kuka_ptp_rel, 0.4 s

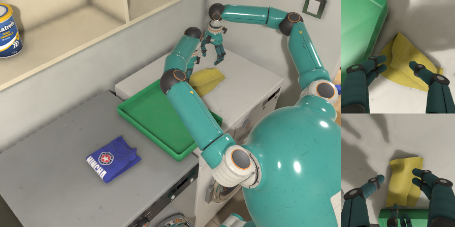R joints 139 63 -97 77 112 -89 -145, 611 -210 94, 4 0 -100, -99 -10 -4, 60, tips 0 -39 145, 12 38 146, -12 39 147. L joints 141 30 -95 64 -69 81 0, 598 -52 67, 12 -3 -99, 48 -87 9, 48, tips 0 32 145, 12 -33 146, -12 -33 146. Torso joints 336. Base. Camera -213 726 1003, 53 -44 -72, -65 -76 -1

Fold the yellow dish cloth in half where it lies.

R: GRIP(60.8)
L: PTP_REL {A1 -1.89, A2 -4.85, A3 0.32, A4 -8.42, A5 0.76, A6 5.40, A7 -12.99}
L: GRIP(43.8)
L: SET_thumb({thumb_x 0.0, thumb_y -0.6, thumb_z -0.1})
L: SET_index({index_x 0.0, index_y 2.3, index_z -0.3})
L: SET_middle({middle_x 0.0, middle_y 1.6, middle_z -0.5})
